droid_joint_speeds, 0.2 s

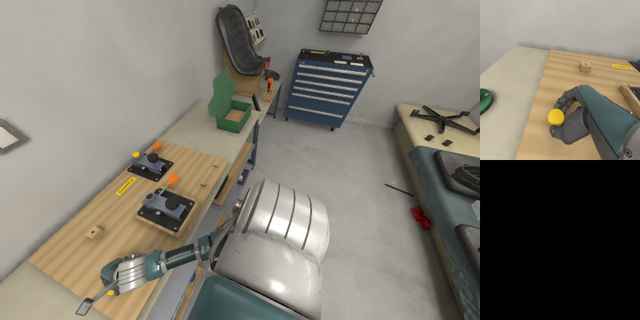R joints 9 12 -41 95 -5 -54 71, 503 54 41, 11 45 -89, 97 -25 -1, 30, tips 15 22 124, 24 67 126, 6 67 125, -10 40 60, -21 40 55. Torso joints 812. Base. Head -68 49. Camera 81 -75 750, 24 -61 -75, -93 -37 0

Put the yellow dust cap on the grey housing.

[0.01, 0.00, 0.01, 0.08, 0.03, -0.08, -0.02, 0.84, 0.000, 0.000, 0.000, 0.000, 0.000, 0.000, 0.000, 0.000, 0.000, 0.000, 0.000, -0.005, 0.000, 0.000, 0.000, 0.000, 0.000, 0.000, 0.00, 0.00, 0.00]
